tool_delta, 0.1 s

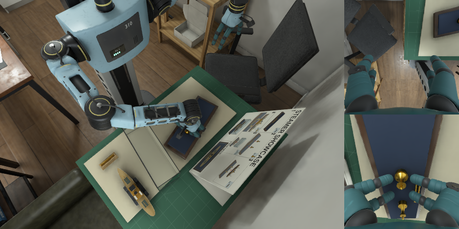R 80 827 332, 6 99 9, -82 0 57, 28, tips 18 -22 109, 19 22 109, -19 22 109, -19 -22 109. L 241 603 679, 0 100 0, -72 0 -69, 112, tips 19 66 131, 19 -66 131, -19 -66 131, -19 66 131. Base. Camera 1687, 0 90 44, 100 0 0

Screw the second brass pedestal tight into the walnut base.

R502509501494500440499t500500500i500500500m500500500r500500500 L500500501500500500500 B500500500
